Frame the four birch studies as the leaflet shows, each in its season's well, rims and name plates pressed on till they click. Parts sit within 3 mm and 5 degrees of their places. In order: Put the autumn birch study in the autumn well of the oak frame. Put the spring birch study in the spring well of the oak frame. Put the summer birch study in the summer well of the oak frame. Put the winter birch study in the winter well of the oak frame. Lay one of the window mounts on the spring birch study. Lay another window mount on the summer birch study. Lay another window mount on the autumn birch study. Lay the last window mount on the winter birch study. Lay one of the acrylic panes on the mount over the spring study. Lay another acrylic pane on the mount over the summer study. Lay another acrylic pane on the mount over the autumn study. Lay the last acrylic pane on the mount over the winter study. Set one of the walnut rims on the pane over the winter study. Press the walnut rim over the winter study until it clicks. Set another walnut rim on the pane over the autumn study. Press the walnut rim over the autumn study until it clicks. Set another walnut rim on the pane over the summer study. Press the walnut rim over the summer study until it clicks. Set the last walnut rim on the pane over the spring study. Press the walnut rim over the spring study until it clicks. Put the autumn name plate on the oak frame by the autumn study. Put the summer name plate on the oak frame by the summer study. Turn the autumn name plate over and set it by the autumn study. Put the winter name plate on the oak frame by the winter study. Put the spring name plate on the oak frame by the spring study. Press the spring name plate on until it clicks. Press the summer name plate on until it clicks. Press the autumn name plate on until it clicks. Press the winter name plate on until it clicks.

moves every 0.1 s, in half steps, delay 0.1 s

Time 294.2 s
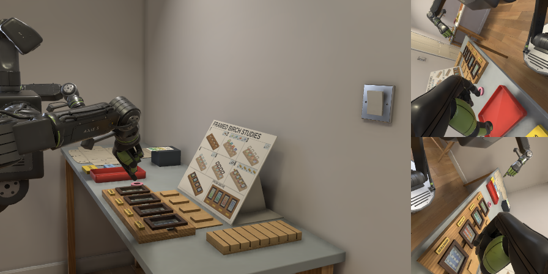C509 R455571525538590522449501586000t521544580i518548625m506544574r490540566l478538560e403536441 L386574671539591513466501594038t515489625i515418625m506456574r490459566l479461560e289531680

hold
hold
hold
hold
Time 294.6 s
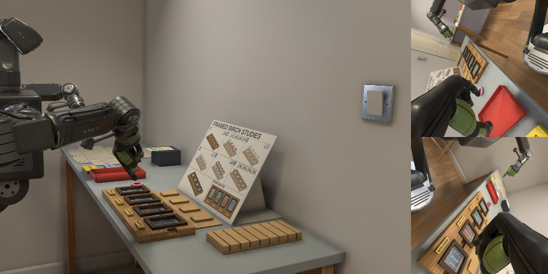C509 R455571525538590522449501586000t521544580i518548625m506544574r490540566l478538560e403536441 L386574671539591513466501594038t515489625i515418625m506456574r490459566l479461560e289531680

hold
hold
hold
hold
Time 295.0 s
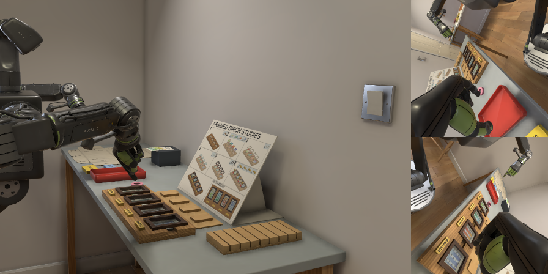C509 R455571525538590522449501586000t521544580i518548625m506544574r490540566l478538560e403536441 L386574671539591513466501594038t515489625i515418625m506456574r490459566l479461560e289531680

done
